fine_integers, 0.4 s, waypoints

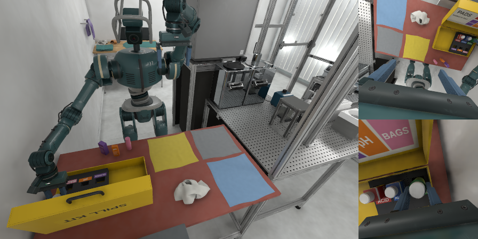R 609 -451 111, 27 -1 -96, -1 -100 1, 39. L 445 111 606, 0 0 -100, 0 -100 0, 110. Base. Camera 1117 -89 843, -75 26 -60, 30 95 4
60930,-45119,11091,31062,-97,4241,3896,44544,11108,60635,31412,23,13,11000,0,0,0

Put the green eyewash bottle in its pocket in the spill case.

60922,-45122,10803,31057,-90,4258,2683,44536,11116,60638,31411,28,14,11000,3,-1,0
